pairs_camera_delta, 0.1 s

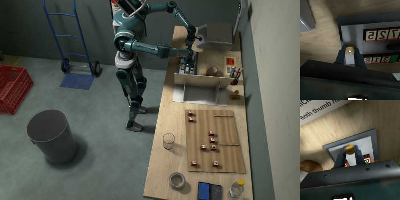R 310 -236 2173, 4 65 76, -96 -18 20, 25. L 361 -457 2359, 3 65 76, -46 69 -57, 25. Base. Camera 1560, -3 -65 -76

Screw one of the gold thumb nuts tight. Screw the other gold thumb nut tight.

R: position x=+0 y=+1 z=-1 rotation rx=+0.5 ry=+11.3 rz=+13.3 grip=-25 | L: position x=-1 y=+1 z=+0 rotation rx=+0.5 ry=+11.3 rz=+13.3 grip=-25 | base forward=+0 left=+0 turn_left=+0.0
